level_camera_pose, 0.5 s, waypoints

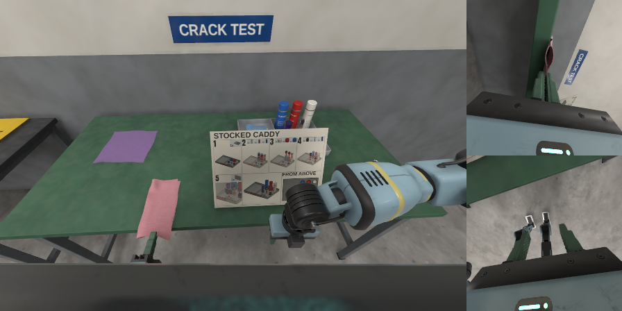R 149 539 181, -1 100 1, 100 1 1, 59. L -280 638 226, -3 2 100, 1 -100 2, 3. Base. Head 0 46. Camera 642, 0 72 70, 100 0 0
R537635295499600501600501501059 L430660307497502600501400502003 B500500500 E500500

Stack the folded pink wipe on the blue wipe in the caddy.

L430655307496512599501401512000 E499500
